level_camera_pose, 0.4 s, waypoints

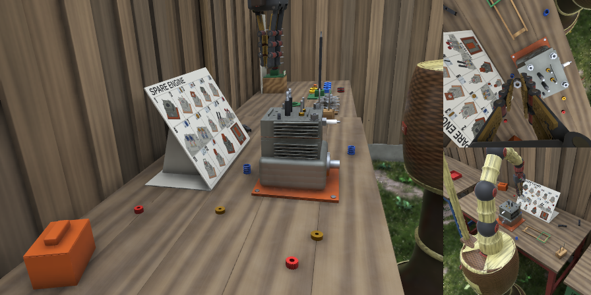R 117 76 890, 0 100 1, 72 1 -69, 15. Base. Camera 381, -2 33 94, 100 7 0
R529519473500600501572501431015 B500500500

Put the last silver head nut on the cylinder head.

R530524445501600500591499460008
